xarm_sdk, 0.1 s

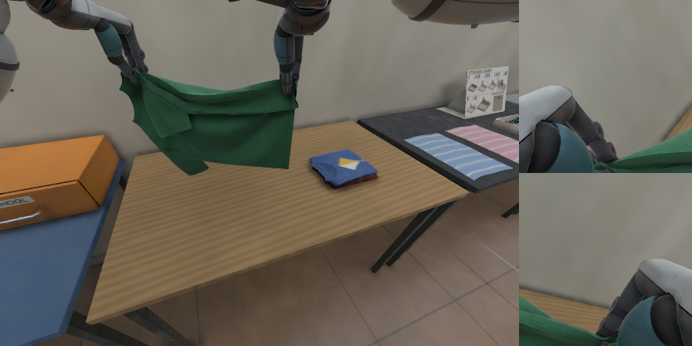R 713 13 1215, 25 -1 -97, 97 -1 25, 0, tips 19 47 153, 28 63 155, 5 62 154. L 723 397 1220, 26 0 -97, -97 -3 -26, 0, tips 19 -47 153, 33 -63 155, 5 -62 154. Base. Head 8 40. Camera 238 12 1337, 76 11 -64, 14 -99 0
right.set_servo_cartesian([713.5, 13.3, 1215.3, 165.4, 0.2, 89.2])
right.set_gripper_position(0)
right.move_thumb(19.0, 46.7, 152.8)
right.move_index(27.8, 63.4, 154.9)
right.move_middle(5.4, 62.2, 154.0)
left.set_servo_cartesian([722.8, 397.2, 1219.6, -165.0, -0.5, -88.1])
left.set_gripper_position(0)
left.move_thumb(19.4, -46.5, 152.7)
left.move_index(32.6, -63.0, 154.8)
left.move_middle(4.9, -62.3, 154.1)
base.move(0.0, 0.0, 0.0)
head.move(7.9, 40.1)

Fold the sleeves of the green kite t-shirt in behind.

right.set_servo_cartesian([717.5, 14.0, 1216.3, 165.3, 0.1, 90.4])
right.move_thumb(24.5, 76.2, 140.7)
right.move_index(28.7, 43.3, 145.7)
right.move_middle(6.6, 52.5, 149.1)
left.set_servo_cartesian([717.6, 397.6, 1220.6, -165.3, -0.4, -86.9])
left.move_thumb(24.7, -75.1, 141.3)
left.move_index(28.3, -43.3, 145.6)
left.move_middle(6.6, -53.3, 149.4)
base.move(0.1, 0.1, 0.0)
